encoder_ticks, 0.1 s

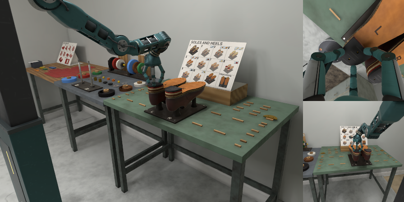R joints 10 46 50 39 -110 76, 593 -23 190, 0 -1 -100, 23 -97 1, 57, tips 0 -35 152, 33 19 152, -32 19 152. Torso joints 820. Base. Camera -317 -905 553, 66 66 -35, 69 -72 -6
2158,2577,2621,2487,800,2917,57,0,-35,152,33,19,152,-32,19,152,820,0,0,2048

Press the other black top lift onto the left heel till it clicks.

2159,2576,2620,2488,801,2916,83,0,-51,153,45,26,153,-45,26,153,820,0,0,2048
